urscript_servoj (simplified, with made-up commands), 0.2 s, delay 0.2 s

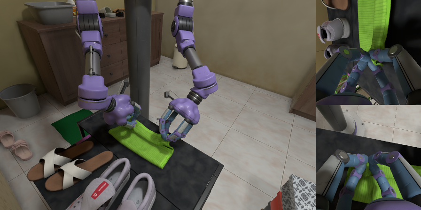R joints 20 -2 57 75 -129 44, 470 -108 67, -41 49 -77, 91 16 -39, 3, tips 0 -13 175, 11 0 174, 2 10 173, -12 -6 174. L joints 15 -8 62 58 -72 -3, 619 5 69, 29 -65 -71, -92 1 -38, 5, tips 0 14 175, 6 2 170, 1 -11 173, -11 -3 173. Camera 1047 -163 572, -77 23 -60, 25 97 5
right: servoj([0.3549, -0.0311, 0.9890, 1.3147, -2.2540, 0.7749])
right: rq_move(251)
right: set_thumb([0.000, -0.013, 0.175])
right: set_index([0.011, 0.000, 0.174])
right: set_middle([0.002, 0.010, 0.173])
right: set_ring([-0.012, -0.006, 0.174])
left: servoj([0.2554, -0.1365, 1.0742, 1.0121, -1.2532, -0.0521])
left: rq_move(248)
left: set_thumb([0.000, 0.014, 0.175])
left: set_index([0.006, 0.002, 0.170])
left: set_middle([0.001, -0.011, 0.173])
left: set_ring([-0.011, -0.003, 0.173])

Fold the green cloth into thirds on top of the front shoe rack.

right: servoj([0.4556, 0.0020, 0.7784, 1.3123, -2.1712, 0.6578])
right: rq_move(255)
right: set_thumb([0.000, 0.003, 0.164])
right: set_index([-0.014, 0.000, 0.156])
right: set_middle([0.000, -0.012, 0.157])
right: set_ring([0.012, 0.000, 0.157])
left: servoj([0.3123, -0.1482, 0.9539, 1.0047, -1.1803, -0.1092])
left: rq_move(255)
left: set_thumb([0.000, -0.003, 0.164])
left: set_index([-0.010, 0.000, 0.158])
left: set_middle([0.000, 0.010, 0.158])
left: set_ring([0.011, 0.000, 0.158])
